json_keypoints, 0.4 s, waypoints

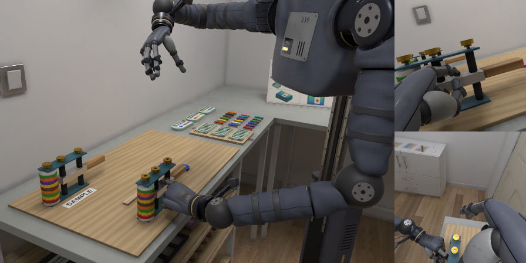R 420 -130 1256, -29 40 -87, 80 60 0, 96, tips 15 -12 123, 23 106 124, 6 106 125, -10 40 66, -21 39 60. L 414 -58 888, 3 -69 -73, -64 54 -54, 0, tips 33 -78 94, 30 -115 119, 6 -40 64, -10 -37 59, -22 -38 54. Camera 623 767 1423, -29 -89 -35, -96 29 4
{"right": {"points": [455.6, -178.2, 1360.3, 373.7, -164.7, 1256.1, 466.8, -95.5, 1256.4], "thumb": [15.1, -12.0, 123.1], "index": [23.5, 106.2, 124.1], "middle": [6.0, 106.3, 125.2], "ring": [-10.1, 40.2, 66.0], "little": [-21.3, 38.5, 59.6]}, "left": {"points": [410.4, 23.9, 975.0, 408.0, -52.9, 882.3, 420.8, -63.8, 893.2], "thumb": [32.5, -78.3, 94.3], "index": [29.6, -115.2, 118.9], "middle": [5.5, -40.1, 63.9], "ring": [-9.7, -37.3, 58.8], "little": [-22.2, -37.6, 54.5]}}

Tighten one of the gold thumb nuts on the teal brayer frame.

{"right": {"points": [458.3, -173.4, 1341.3, 379.9, -166.8, 1233.7, 470.4, -94.2, 1234.7], "thumb": [15.4, -12.7, 122.7], "index": [23.1, 105.4, 123.8], "middle": [5.9, 106.5, 125.1], "ring": [-10.2, 40.0, 65.9], "little": [-20.5, 38.7, 59.2]}, "left": {"points": [412.6, 22.9, 964.2, 407.4, -50.9, 869.2, 420.4, -62.2, 879.4], "thumb": [32.9, -78.1, 94.3], "index": [21.7, -87.7, 125.9], "middle": [5.6, -40.1, 63.8], "ring": [-9.7, -37.4, 58.6], "little": [-21.6, -36.8, 54.8]}}
